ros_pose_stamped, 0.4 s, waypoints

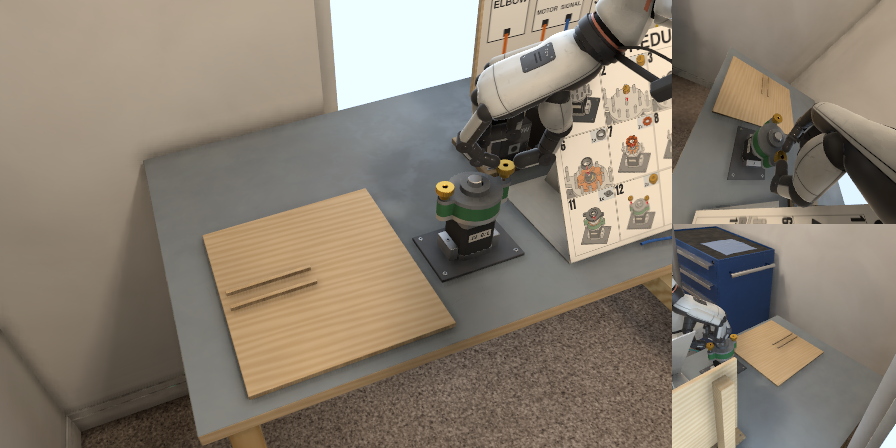R 551 -200 140, 12 -7 -99, 60 80 2, 7, tips 25 46 155, 25 84 157, 9 64 89, -14 61 80, -31 59 72. Camera 107 315 635, 65 -35 -67, -53 -85 -7
pose: {position: {x: 0.5507, y: -0.1995, z: 0.1401}, orientation: {x: 0.315, y: 0.946, z: -0.011, w: 0.070}}
gripper: {position: 0.0070}
thumb: {thumb_x: 0.0247, thumb_y: 0.0456, thumb_z: 0.1551}
index: {index_x: 0.0252, index_y: 0.0841, index_z: 0.1572}
middle: {middle_x: 0.0095, middle_y: 0.0636, middle_z: 0.0893}
ring: {ring_x: -0.0143, ring_y: 0.0608, ring_z: 0.0796}
little: {little_x: -0.0310, little_y: 0.0593, little_z: 0.0723}

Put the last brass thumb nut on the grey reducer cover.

pose: {position: {x: 0.5505, y: -0.1997, z: 0.1370}, orientation: {x: 0.316, y: 0.947, z: -0.006, w: 0.065}}
gripper: {position: 0.0000}
thumb: {thumb_x: 0.0250, thumb_y: 0.0528, thumb_z: 0.1520}
index: {index_x: 0.0272, index_y: 0.0761, index_z: 0.1532}
middle: {middle_x: 0.0095, middle_y: 0.0637, middle_z: 0.0900}
ring: {ring_x: -0.0145, ring_y: 0.0609, ring_z: 0.0796}
little: {little_x: -0.0304, little_y: 0.0593, little_z: 0.0722}
